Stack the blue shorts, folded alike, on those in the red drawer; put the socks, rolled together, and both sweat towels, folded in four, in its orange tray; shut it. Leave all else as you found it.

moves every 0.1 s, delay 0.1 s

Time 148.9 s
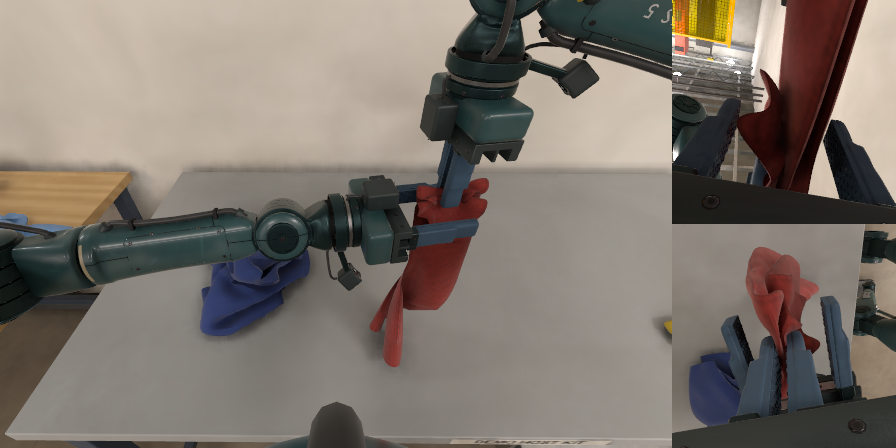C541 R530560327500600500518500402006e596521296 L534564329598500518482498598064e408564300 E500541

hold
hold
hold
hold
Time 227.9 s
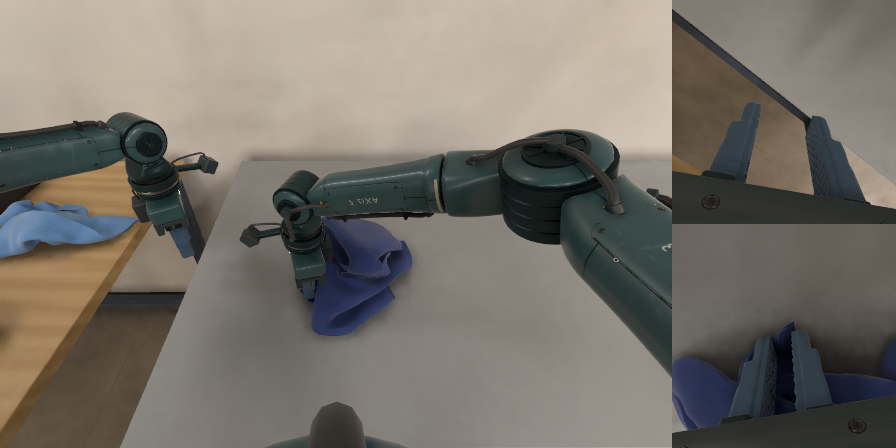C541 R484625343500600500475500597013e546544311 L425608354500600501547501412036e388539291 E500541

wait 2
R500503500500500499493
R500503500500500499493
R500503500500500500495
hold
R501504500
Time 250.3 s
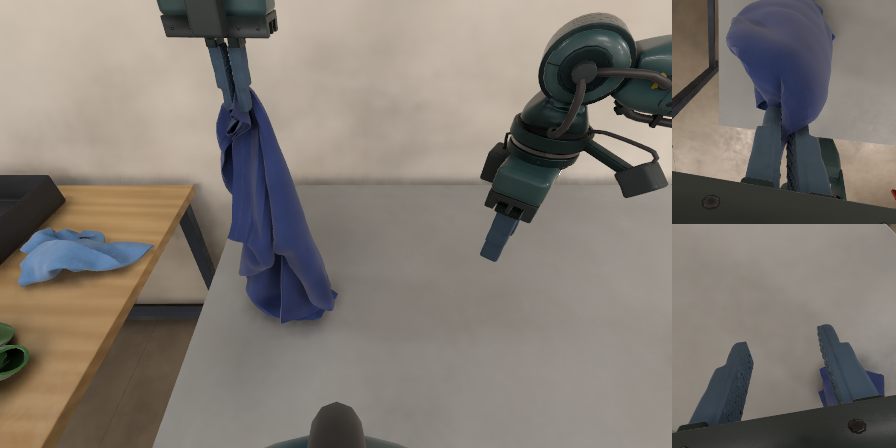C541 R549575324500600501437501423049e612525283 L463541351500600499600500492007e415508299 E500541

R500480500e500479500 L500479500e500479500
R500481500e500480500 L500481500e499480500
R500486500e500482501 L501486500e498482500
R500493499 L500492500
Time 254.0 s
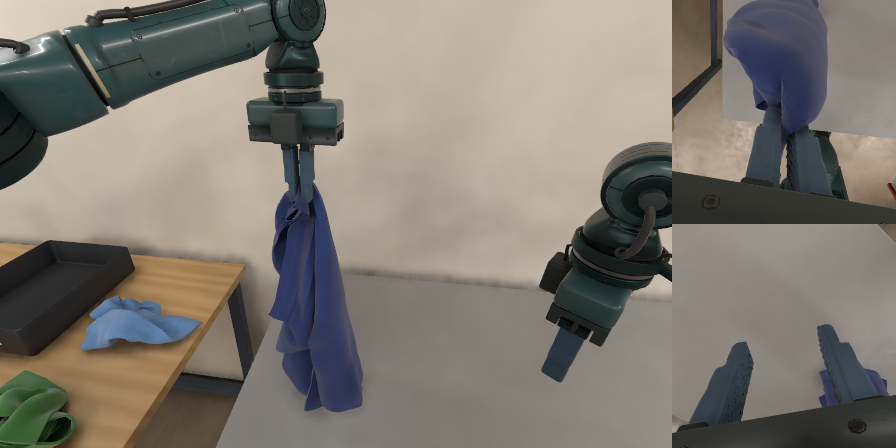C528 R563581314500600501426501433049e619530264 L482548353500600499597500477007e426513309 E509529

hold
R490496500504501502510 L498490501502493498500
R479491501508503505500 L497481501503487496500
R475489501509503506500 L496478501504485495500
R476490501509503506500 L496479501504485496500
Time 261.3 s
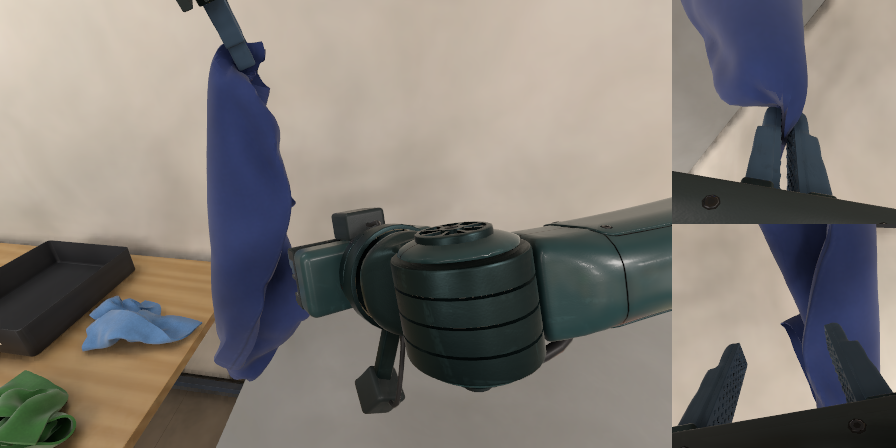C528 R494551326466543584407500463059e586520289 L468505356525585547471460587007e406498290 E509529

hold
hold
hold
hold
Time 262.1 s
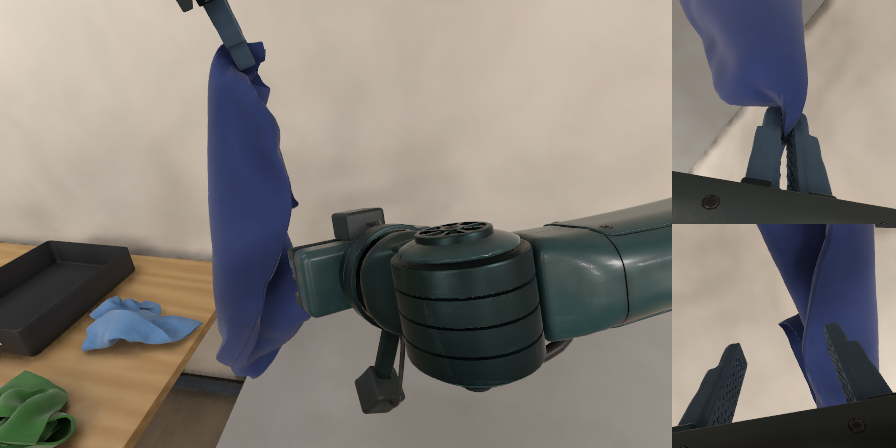C528 R494551326466543584407500463059e586520289 L468505356525585547471460587007e406498290 E509529

hold
hold
hold
hold
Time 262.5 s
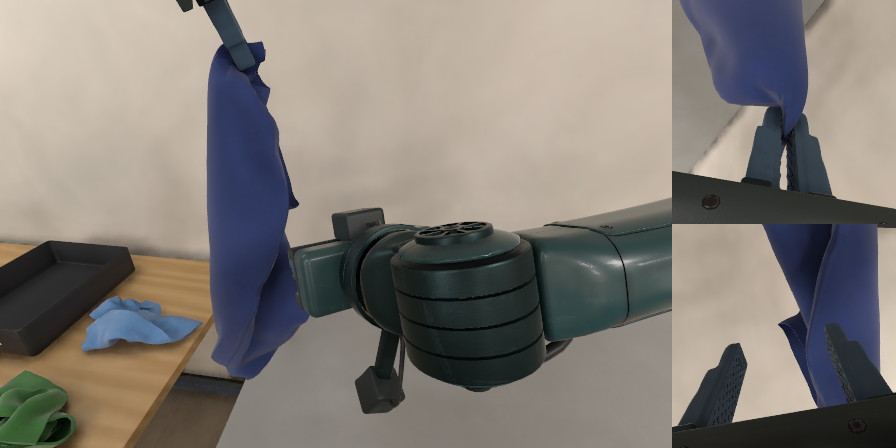C528 R494551326466543584407500463059e586520289 L468505356525585547471460587007e406498290 E509529

hold
hold
hold
hold
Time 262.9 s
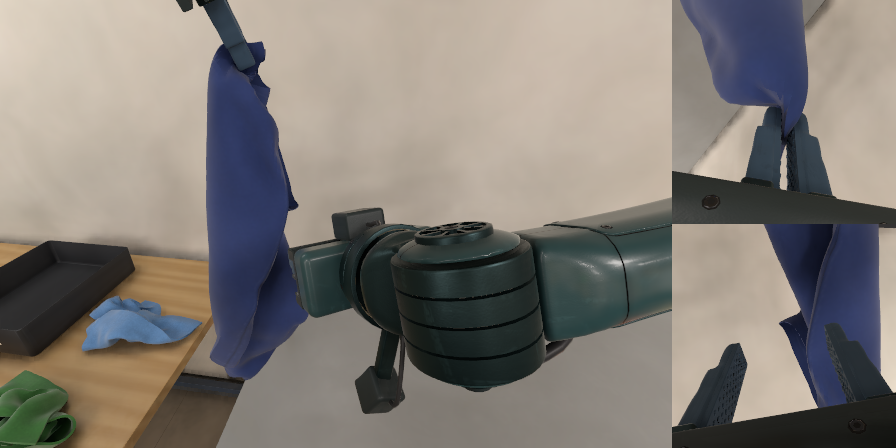C528 R494551326466543584407500463059e586520289 L468505356525585547471460587007e406498290 E509529

hold
hold
hold
hold
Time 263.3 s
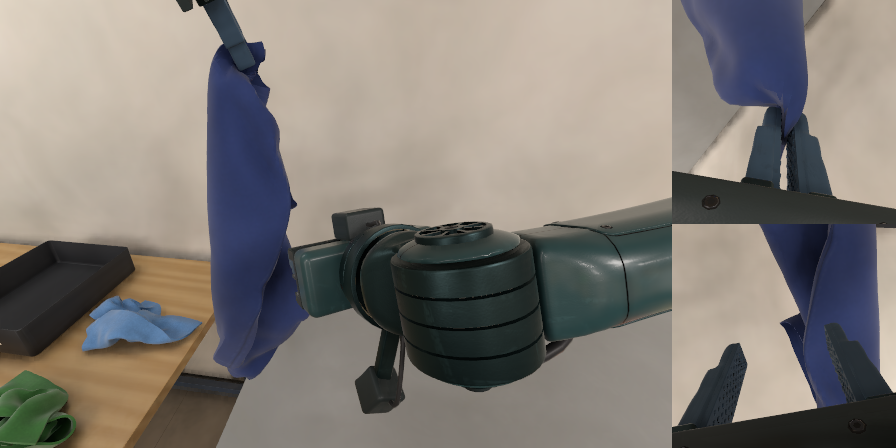C528 R494551326466543584407500463059e586520289 L468505356525585547471460587007e406498290 E509529

hold
hold
hold
hold
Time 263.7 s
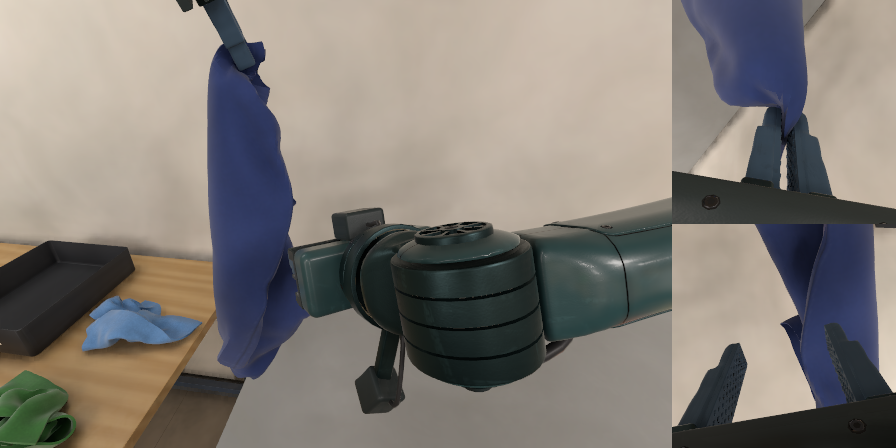C528 R494551326466543584407500463059e586520289 L468505356525585547471460587007e406498290 E509529

hold
hold
hold
hold
hold
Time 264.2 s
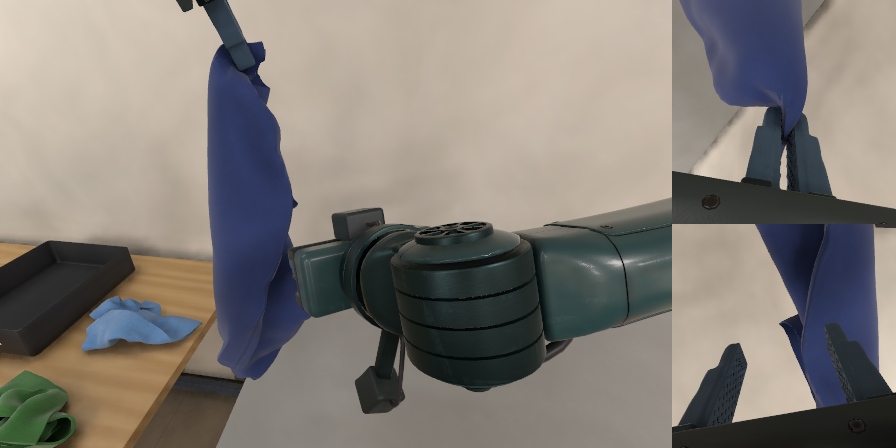C528 R494551326466543584407500463059e586520289 L468505356525585547471460587007e406498290 E509529

hold
hold
hold
hold
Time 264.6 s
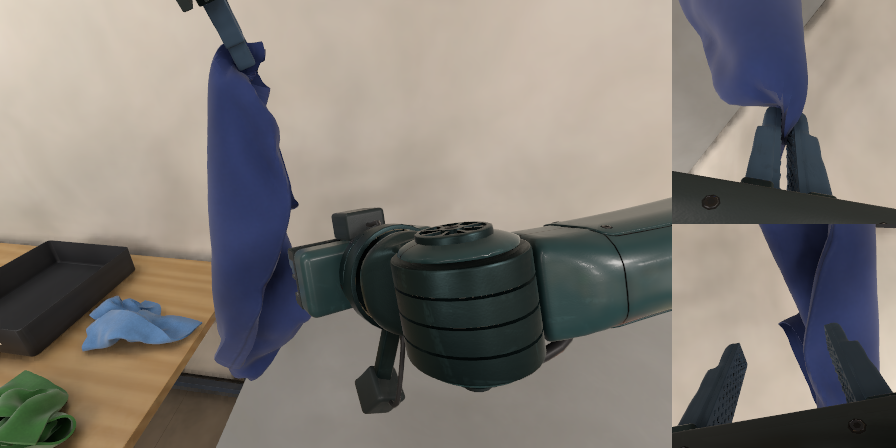C528 R494551326466543584407500463059e586520289 L468505356525585547471460587007e406498290 E509529

hold
hold
hold
hold
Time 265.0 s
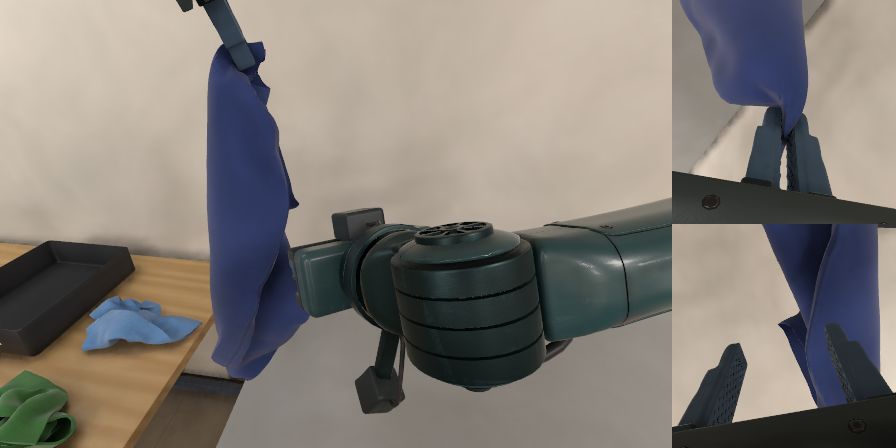C528 R494551326466543584407500463059e586520289 L468505356525585547471460587007e406498290 E509529

hold
hold
hold
hold
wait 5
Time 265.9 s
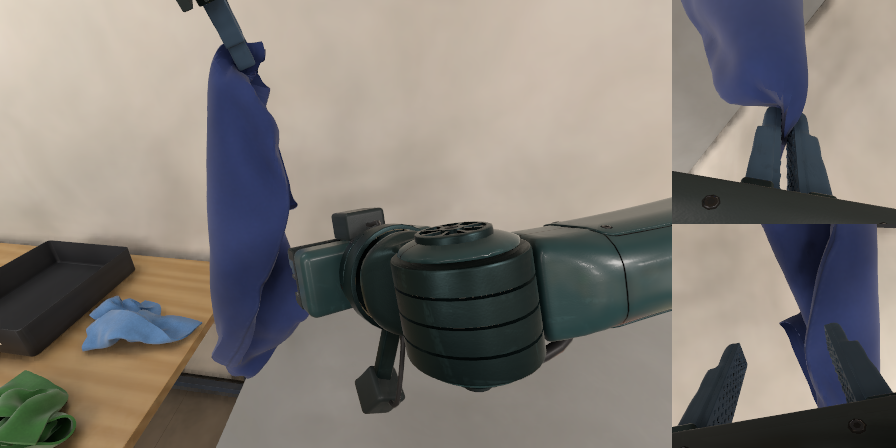C528 R494551326466543584407500463059e586520289 L468505356525585547471460587007e406498290 E509529

hold
hold
hold
hold
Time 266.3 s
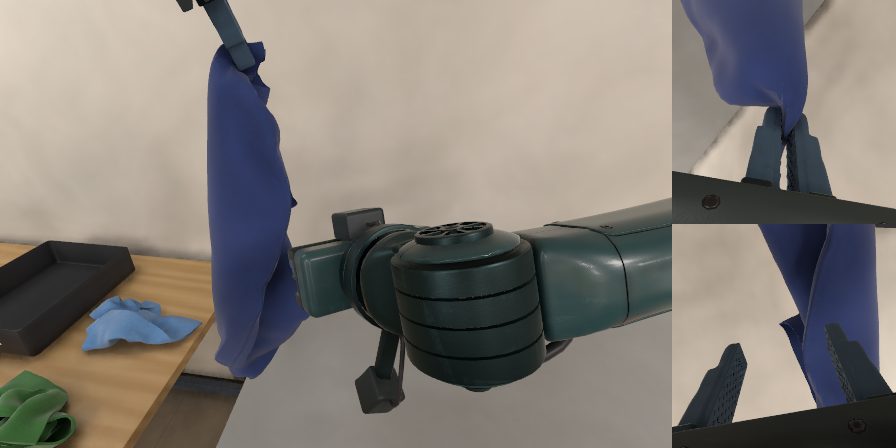C528 R494551326466543584407500463059e586520289 L468505356525585547471460587007e406498290 E509529

hold
hold
hold
hold
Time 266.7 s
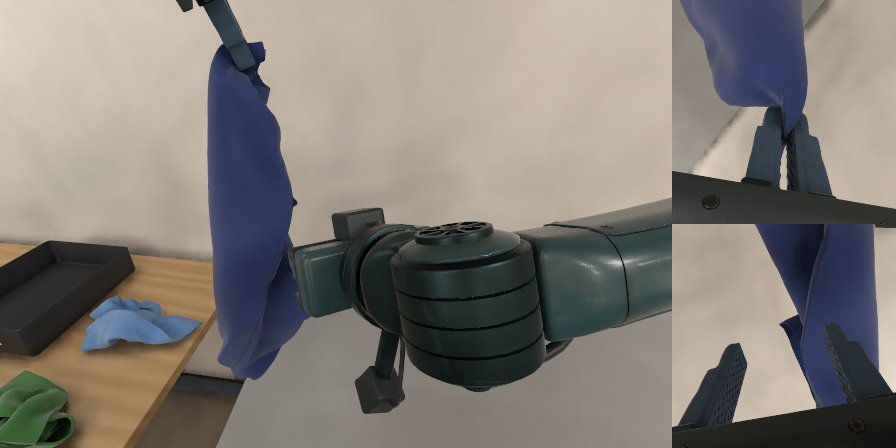C528 R494551326466543584407500463059e586520289 L468505356525585547471460587007e406498290 E509529

L500499500501505502500
L499499501503511504500
L499499502504513505500
L499499502504513505500e498501500
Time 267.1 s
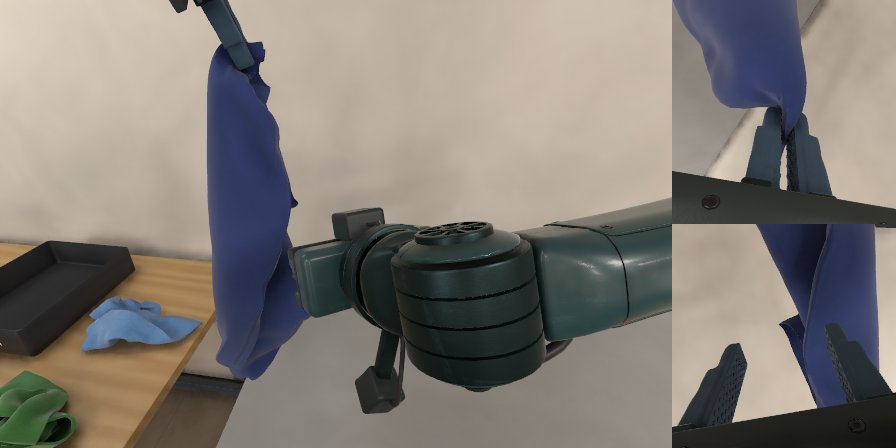C528 R494551326466543584407500463059e586520289 L468505357527584546484456589007e406499291 E509529

L500499501503513504500
L500499500503513504500
L499500501504513505500
L499499501504513505500
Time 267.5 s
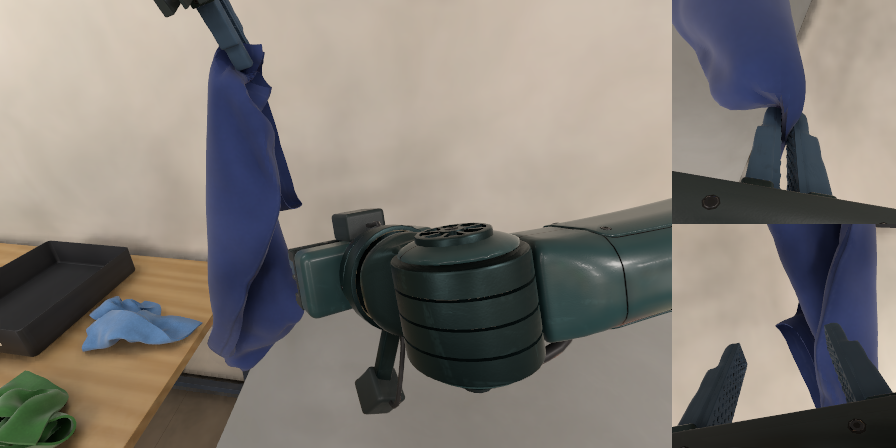C528 R494551326466543584407500463059e586520289 L467505357530584545506451587007e405500292 E509529

L500499501503513505500
L500499501503513505500
L500499501504513505500
L499500501504513504500
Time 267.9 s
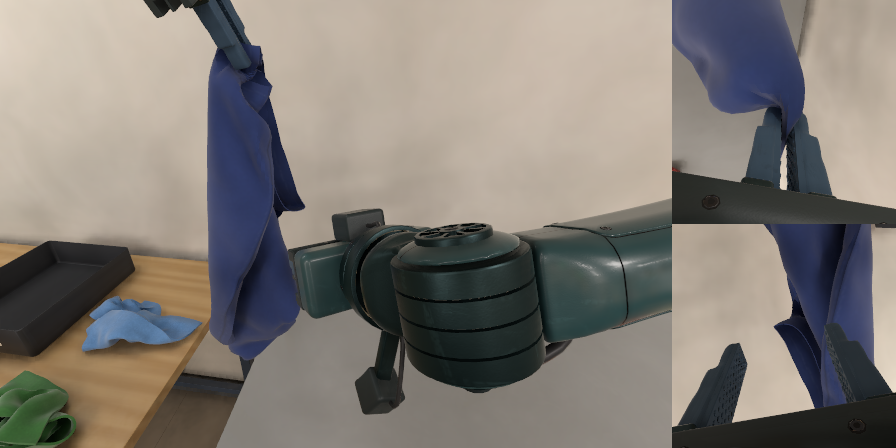C528 R494551326466543584407500463059e586520289 L467505358533584543526448581007e405502293 E509529

L499500501503513504500e500500500
L499499501503513505500
L500498501504513505500
L500500501504513505500
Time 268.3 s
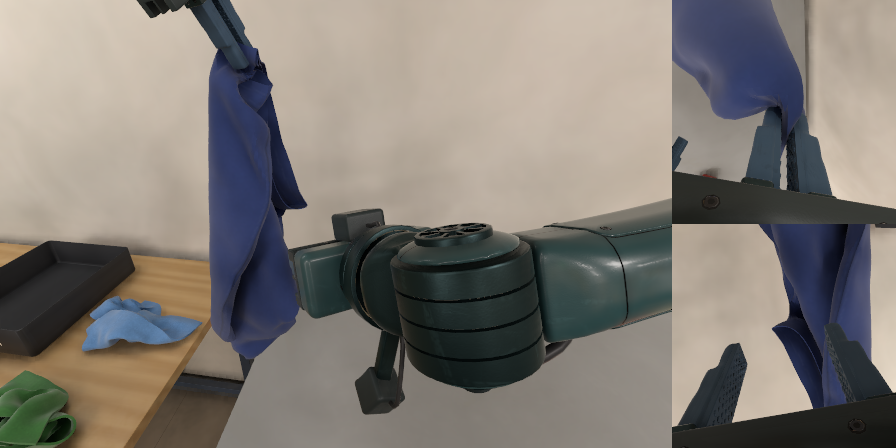C528 R494551326466543584407500463059e586520289 L467505359535585540546447572007e406502294 E509529

L499499501504513504500
L499499501504513504500
L499499501505513504500
L500499501505512504500
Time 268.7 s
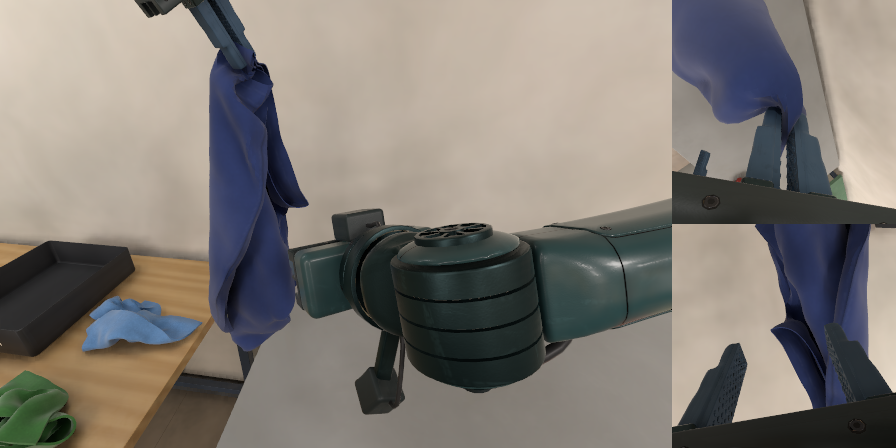C528 R494551326466543584407500463059e586520289 L467505359538584538562446557007e406503295 E509529

L500499501505512504500
L500500501505513504500
L499499502505513504500
L499499502504513504500
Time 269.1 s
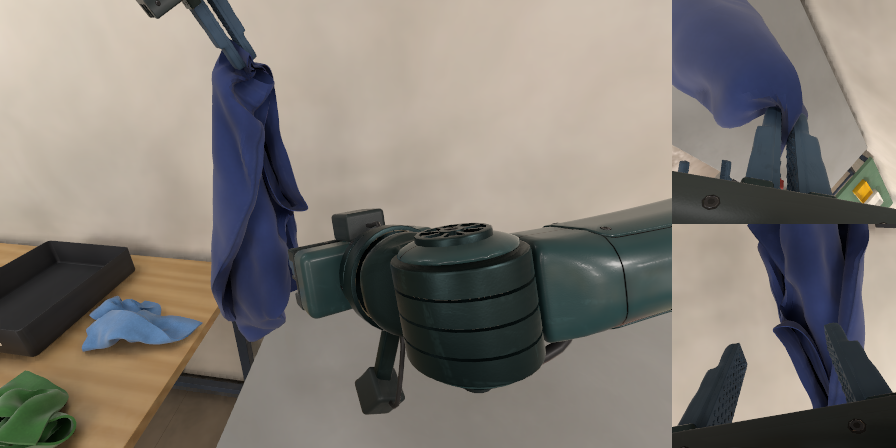C528 R494551326466543584407500463059e586520289 L467505360540584536575447540007e406505296 E509529

L500499501504513504500
L500499501505513503500e500500500
L500499501505513503500
L499499501505513504500
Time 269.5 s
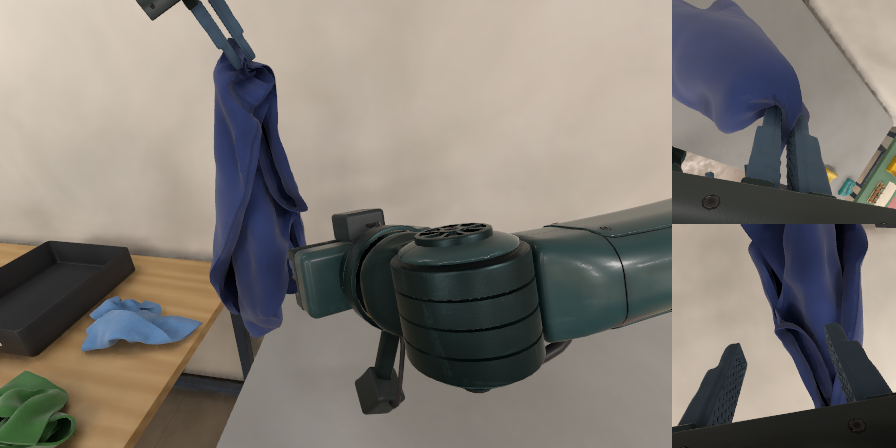C528 R494551326466543584407500463059e586520289 L466505361543584533584449521007e407505297 E509529

L500500501505513504500
L500500501505513504500
L499499501505513503500
L499499501505513503500
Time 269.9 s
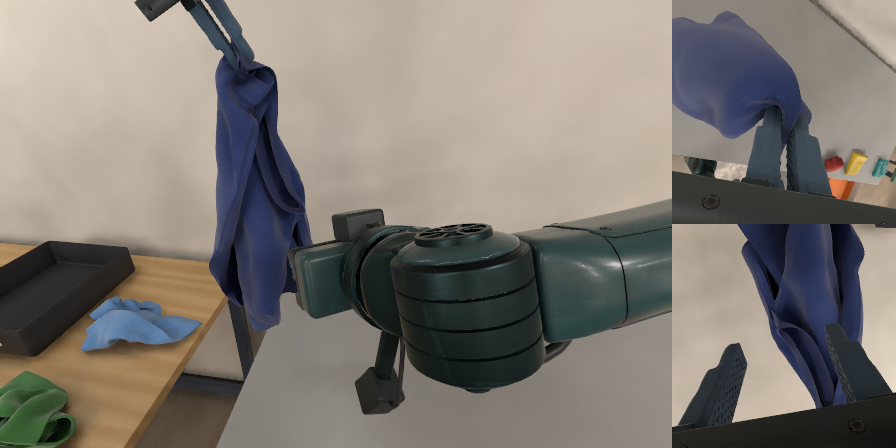C528 R494551326466543584407500463059e586520289 L466505361544584530589454500007e408506298 E509529

L500499501505513504500
L500499501505511504500
L500499500503507502500
hold
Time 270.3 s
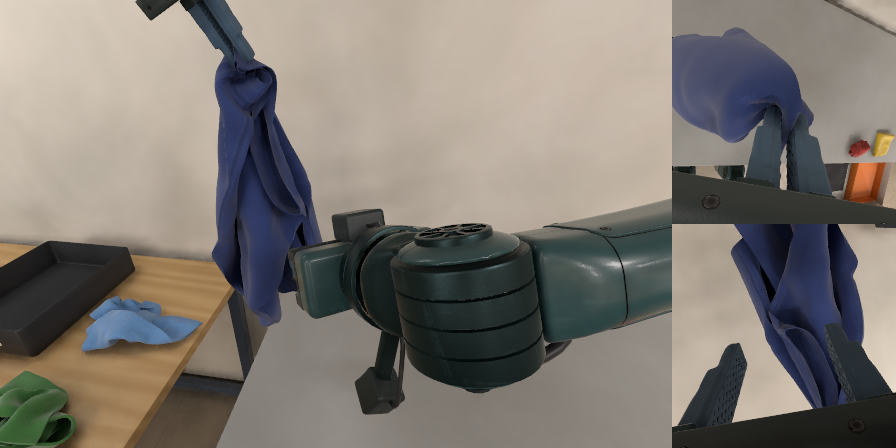C528 R494551326466543584407500463059e586520289 L466505362545585528589458483007e409506299 E509529

hold
hold
L500499500
hold
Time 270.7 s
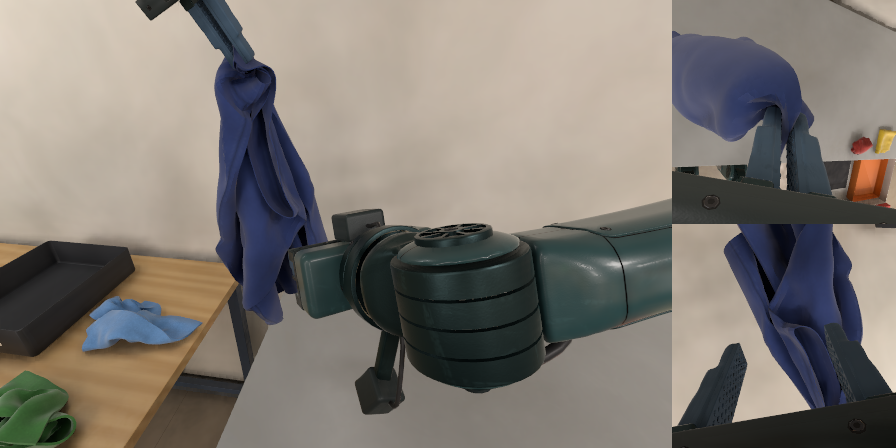C528 R494551326466543584407500463059e586520289 L466505362545585528589458483007e410506299 E509529

hold
hold
hold
hold
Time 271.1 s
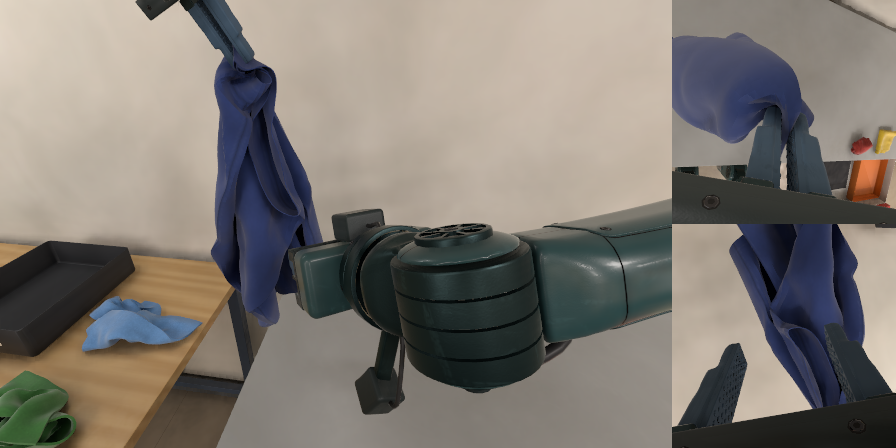C528 R494551326466543584407500463059e586520289 L466505362545585528589458483007e410506299 E509529

hold
hold
hold
hold
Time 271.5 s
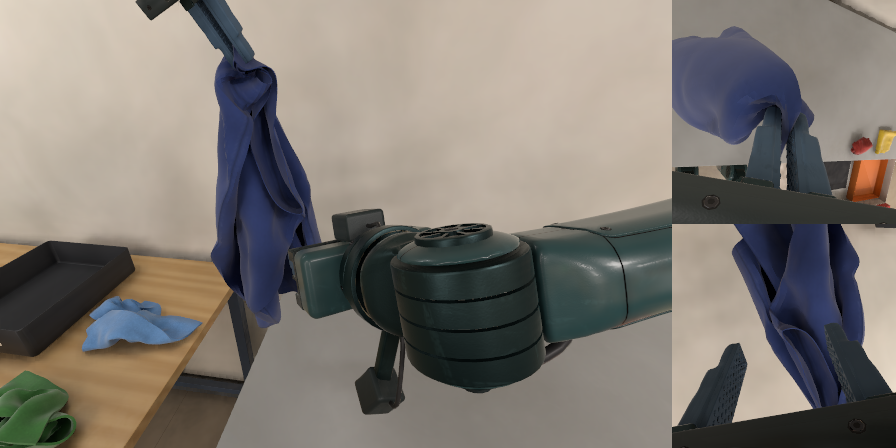C528 R494551326466543584407500463059e586520289 L466505362545585528589458483007e410506299 E509529

hold
hold
hold
hold
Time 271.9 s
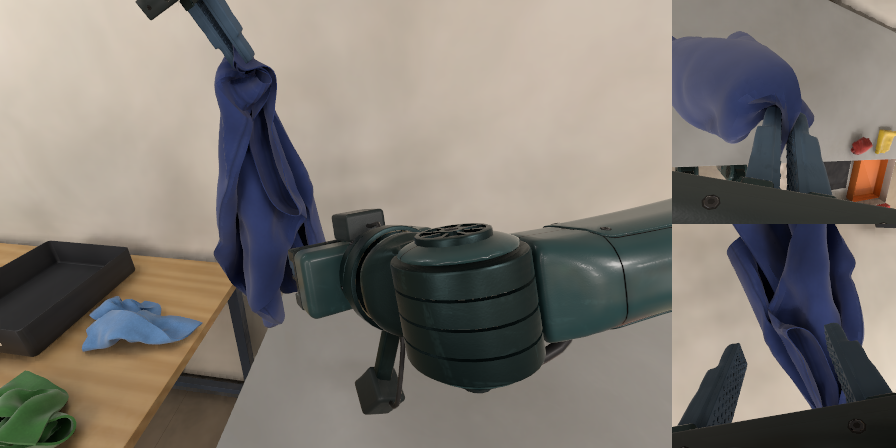C528 R494551326466543584407500463059e586520289 L466505362545585528589458483007e410506299 E509529

hold
hold
hold
hold
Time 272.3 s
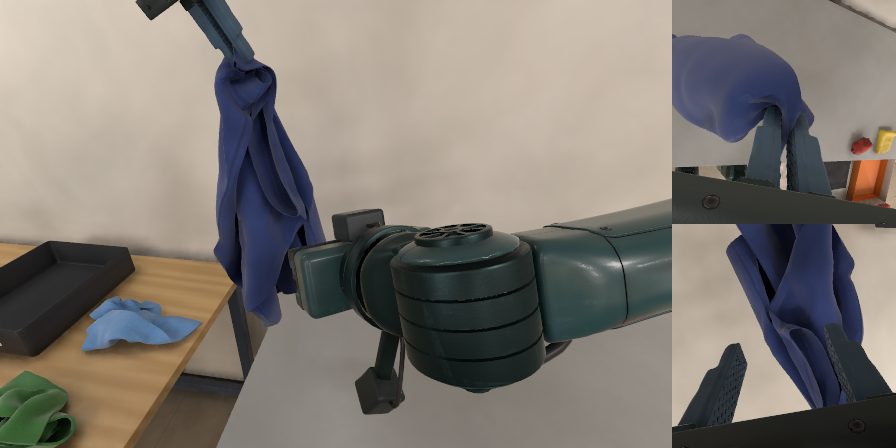C528 R494551326466543584407500463059e586520289 L466505362545585528589458483007e410506299 E509529

hold
hold
hold
hold
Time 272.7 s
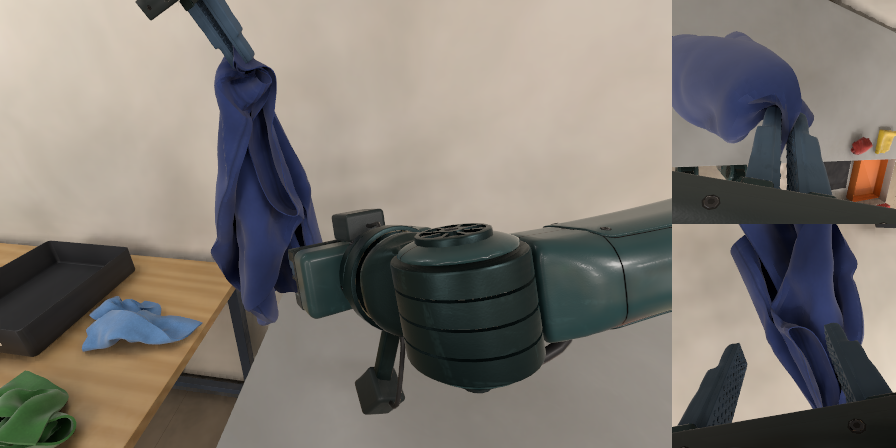C528 R494551326466543584407500463059e586520289 L466505362545585528589458483007e410506299 E509529

hold
hold
hold
hold
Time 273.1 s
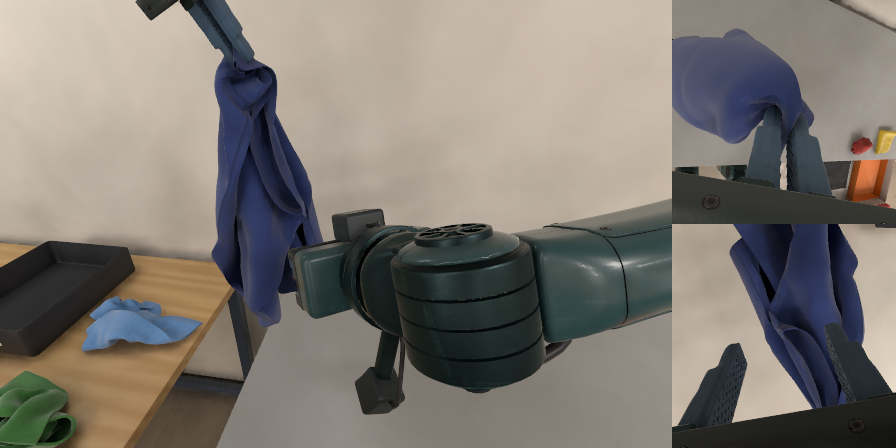C528 R494551326466543584407500463059e586520289 L466505362545585528589458483007e410506299 E509529

hold
hold
hold
hold
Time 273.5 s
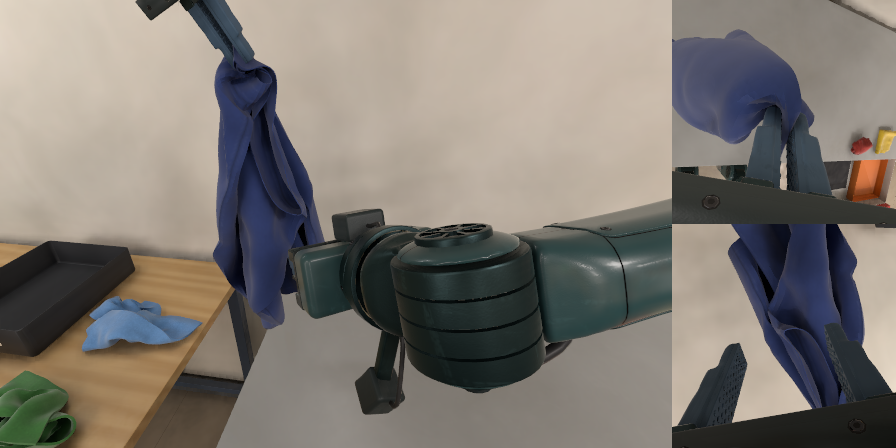C528 R494551326466543584407500463059e586520289 L466505362545585528589458483007e410506299 E509529

hold
hold
hold
hold
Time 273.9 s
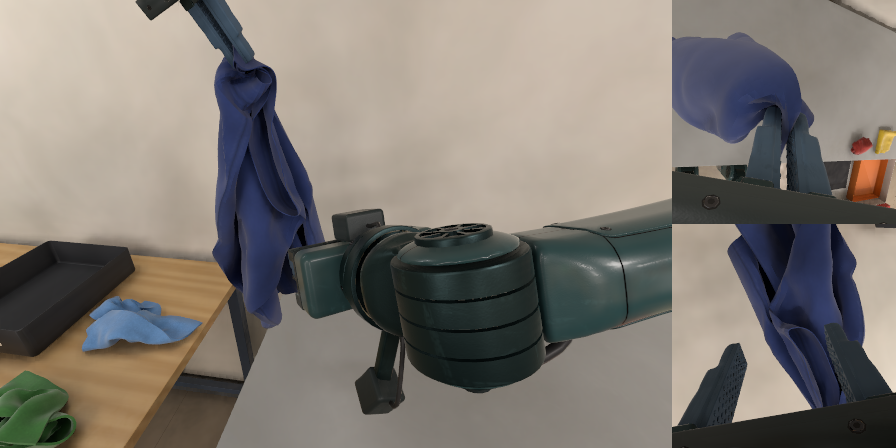C528 R494551326466543584407500463059e586520289 L466505362545585528589458483007e410506299 E509529

hold
hold
hold
hold
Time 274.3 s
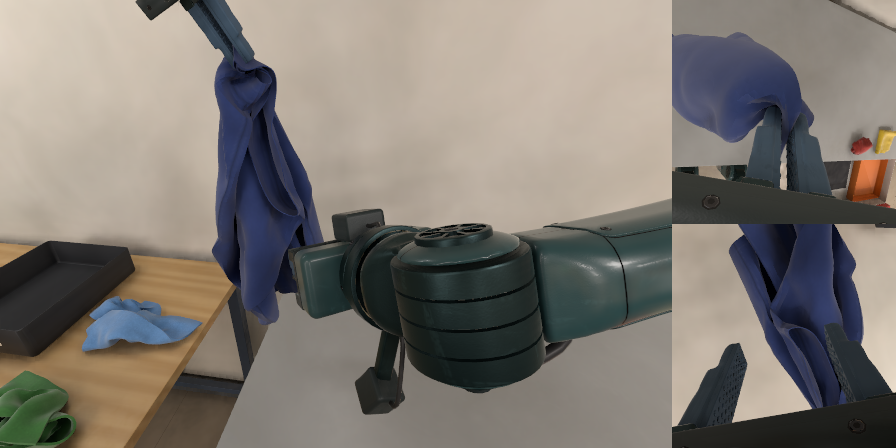C528 R494551326466543584407500463059e586520289 L466505362545585528589458483007e410506299 E509529

hold
hold
hold
hold
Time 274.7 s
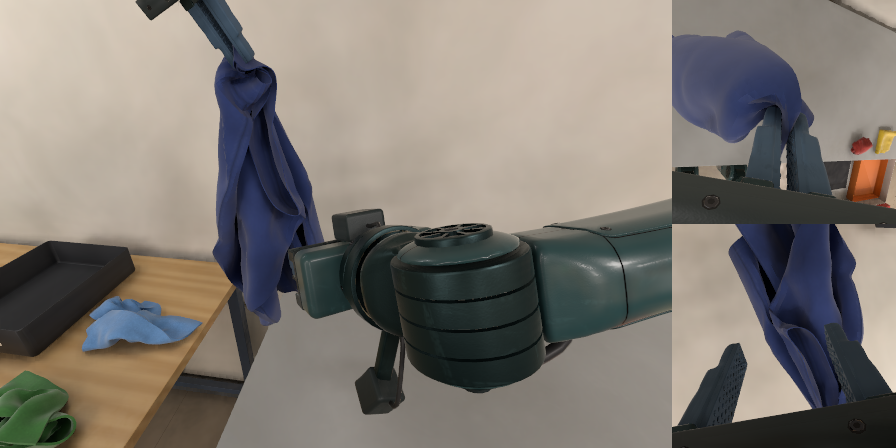C528 R494551326466543584407500463059e586520289 L466505362545585528589458483007e410506299 E509529

hold
hold
hold
hold
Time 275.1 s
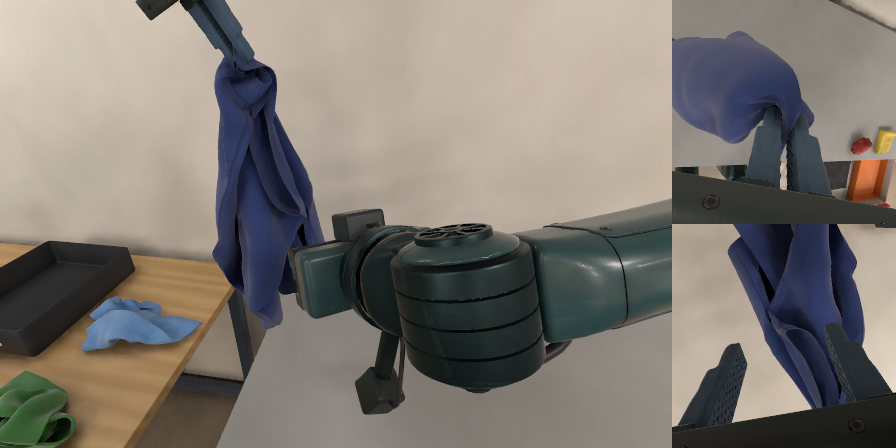C528 R494551326466543584407500463059e586520289 L466505362545585528589458483007e410506299 E509529

hold
hold
hold
hold
hold
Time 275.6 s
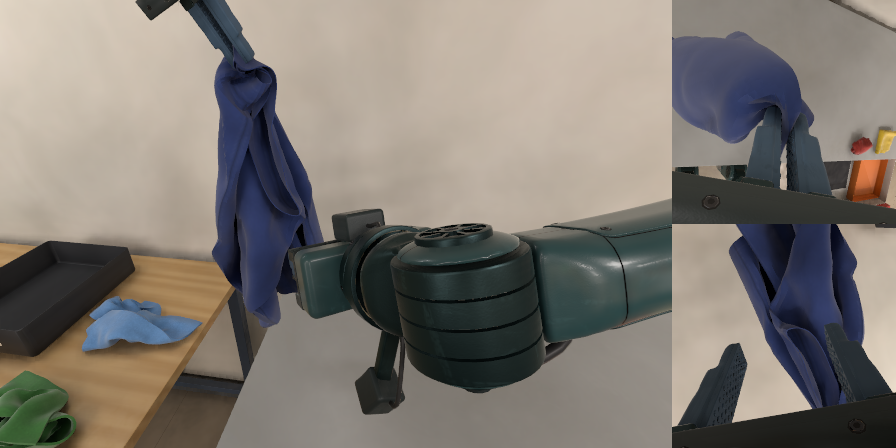C528 R494551326466543584407500463059e586520289 L466505362545585528589458483007e410506299 E509529

hold
hold
hold
hold
R496498506503500495504
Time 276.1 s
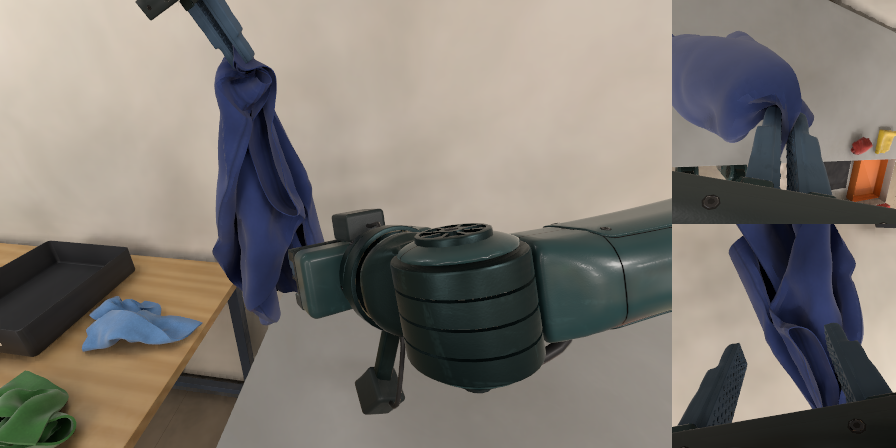C528 R494551326466543584407500463059e586520289 L466505362545585528589458483007e410506299 E509529

R492497512506501490500
R491497513507501488500
R491497513506501488500
R491496513506502488500
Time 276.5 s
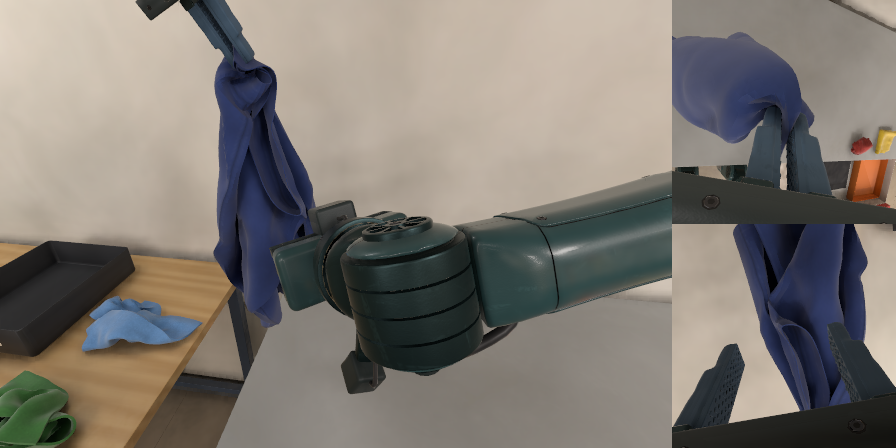C528 R490550331475540588408519465063e577515291 L466505362545585528589458483007e410506299 E509529

R491496513507501488500
R491496513507501488500
R492496512506501489500
R495498507
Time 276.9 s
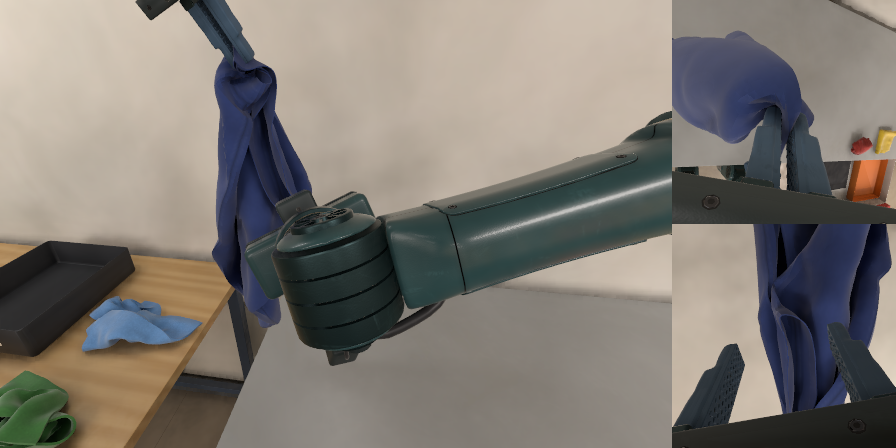C528 R486548337483535592413538470063e568512292 L466505362545585528589458483007e410506299 E509529

R498499502501500498500
hold
R501500499
hold
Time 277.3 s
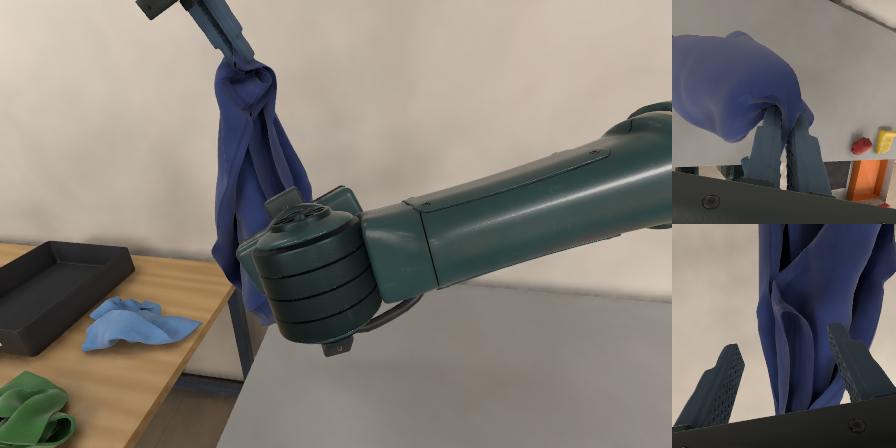C528 R486548338484534593414540470063e567511292 L466505362545585528589458483007e410506299 E509529

hold
hold
hold
R499504509502494500500e509502499
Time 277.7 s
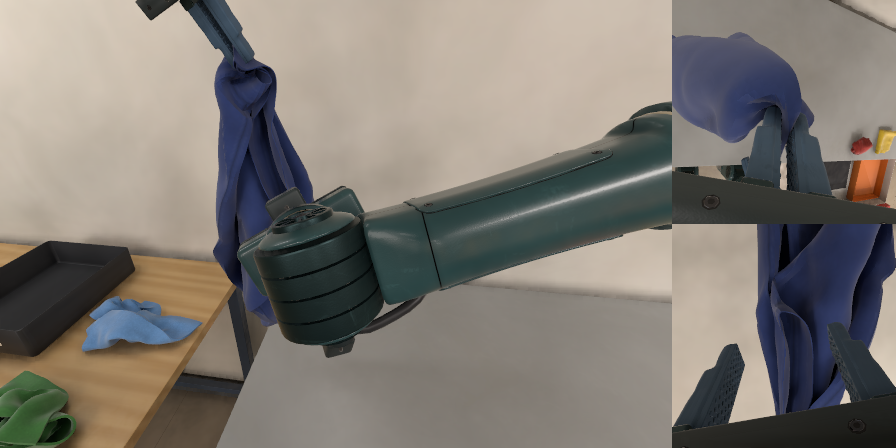C528 R486548338484534593414540470063e567511292 L466505362545585528589458483007e410506299 E509529

R499508517505488499500
R500509520506485499500
R499508519506485499500
R499508518506485498500
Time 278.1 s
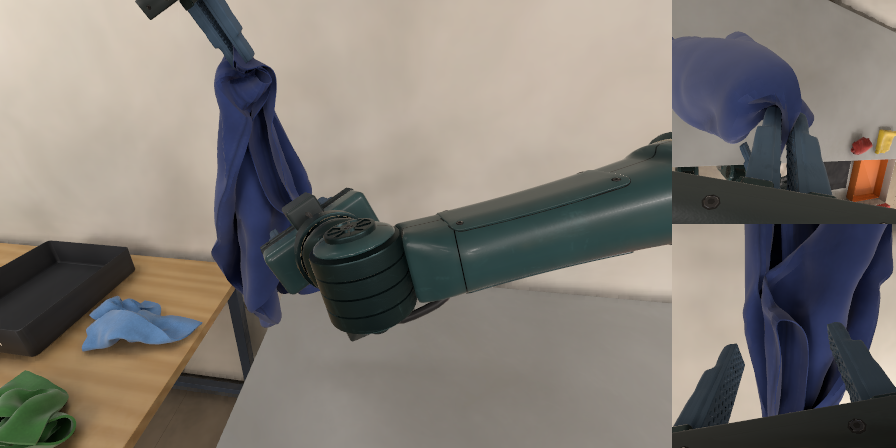C528 R485551346466527590422545457063e576516292 L466505362545585528589458483007e410506299 E509529

R499509517505486498500
R500508514504488499500
R498506510503490499500e512516501
R494504506503491499500e515545506
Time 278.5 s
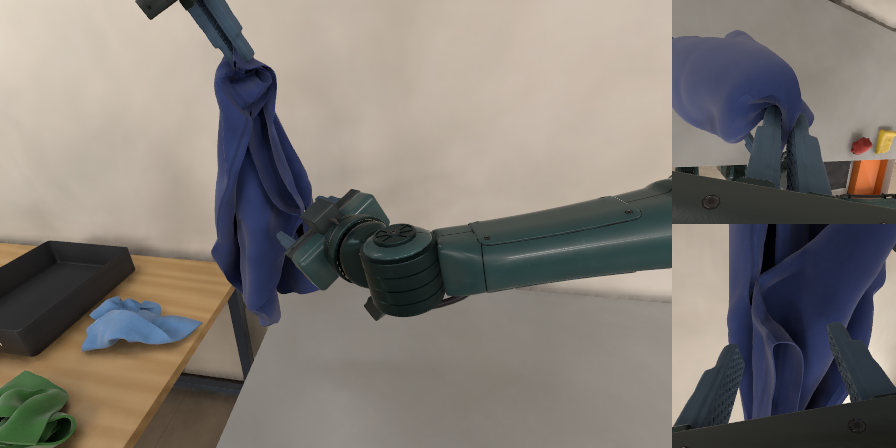C528 R484555352450523584432550446063e583523292 L466505362545585528589458483007e409506299 E509529

R499502508503493500500e518571506
R505502507e513549501
R504500503501500500500e505516499
R500499499 Le499498498
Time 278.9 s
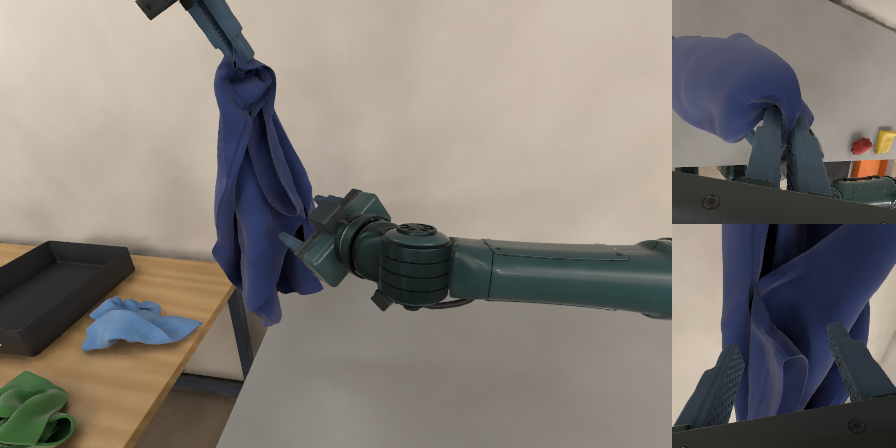C528 R485555355445521581436551443063e588542293 L466504362545585528589458483007e410506299 E509529

L499499499
hold
hold
hold
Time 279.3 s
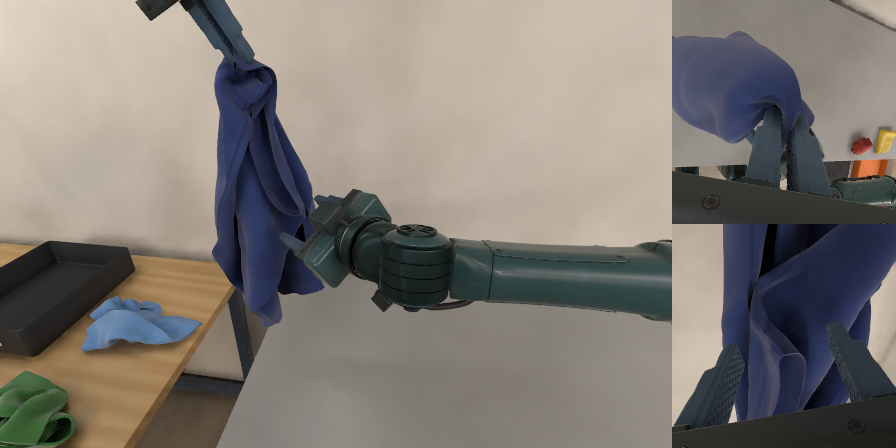C528 R485556355445521581436552443063e588542294 L466505362545585528589458483007e409506298 E509529

hold
hold
hold
hold
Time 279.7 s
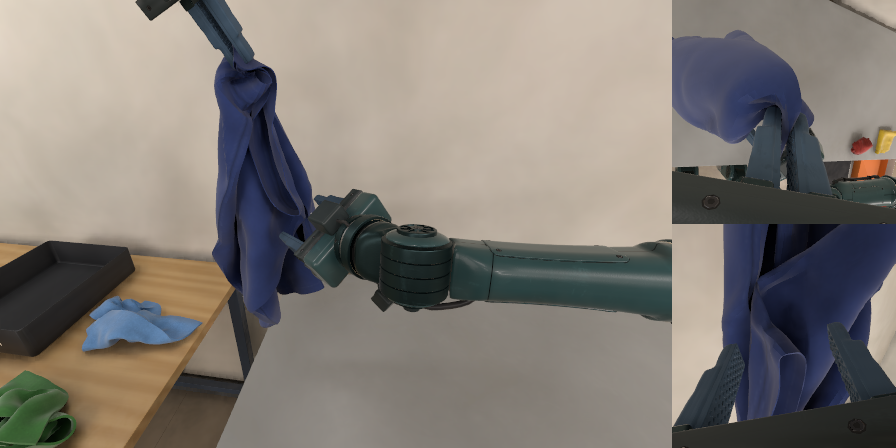C528 R485556355445521581436551443063e588542294 L466505362545585528589458483007e409506299 E509529

hold
hold
hold
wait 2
R496500505
